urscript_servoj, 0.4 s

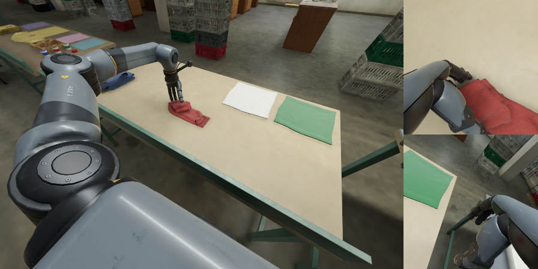R joints 115 108 -110 110 -98 62 -133, 529 -365 1000, 0 0 -100, 94 -33 0, 70, tips 17 4 123, 27 90 125, 6 90 124, -16 90 121. L joints 68 77 -78 62 -83 75 -131, 591 423 848, -33 -39 -86, -55 -65 52, 96, tips 17 12 122, 29 -105 124, 6 -113 124, -18 -107 121. Torso joints 560. Base. Head 28 52. Camera 116 35 1308, 54 29 -79, 47 -88 0
servoj([2.0094, 1.8787, -1.9172, 1.9250, -1.7143, 1.0787, -2.3248]) # right
rq_move(69) # right
set_thumb([0.017, 0.004, 0.123]) # right
set_index([0.027, 0.090, 0.125]) # right
set_middle([0.006, 0.090, 0.124]) # right
set_ring([-0.016, 0.090, 0.121]) # right
servoj([1.1891, 1.3514, -1.3534, 1.0820, -1.4546, 1.3124, -2.2921]) # left
rq_move(0) # left
set_thumb([0.017, 0.012, 0.122]) # left
set_index([0.029, -0.105, 0.124]) # left
set_middle([0.006, -0.113, 0.124]) # left
set_ring([-0.018, -0.107, 0.121]) # left
set_torso([0.560])
set_base([0.000, 0.000, 0.0000])
set_head([0.4877, 0.9073])

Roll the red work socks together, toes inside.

servoj([2.0082, 1.8783, -1.9167, 1.9247, -1.7143, 1.0783, -2.3248]) # right
set_index([0.027, 0.090, 0.124]) # right
set_ring([-0.016, 0.091, 0.121]) # right
servoj([1.1949, 1.4301, -1.3774, 1.2935, -1.5909, 1.2266, -2.0739]) # left
set_index([0.029, -0.107, 0.124]) # left
set_middle([0.006, -0.107, 0.125]) # left
set_base([0.000, 0.000, -0.0004])
set_head([0.4857, 0.9078])
